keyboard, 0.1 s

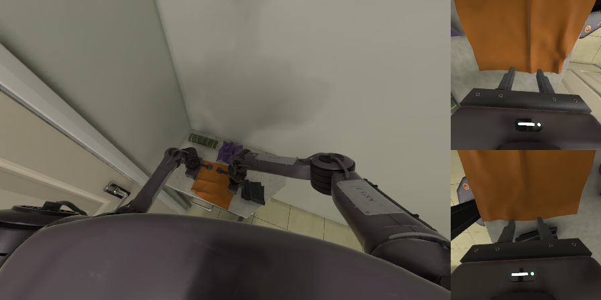R 49 795 265, -1 100 1, 34 0 94, 46. L -158 795 340, 0 100 -1, -34 -1 -94, 46. Base. Head 9 57. Camera 1637, 0 84 54, 100 0 0

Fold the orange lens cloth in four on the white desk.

R> a1 f5 L> f6
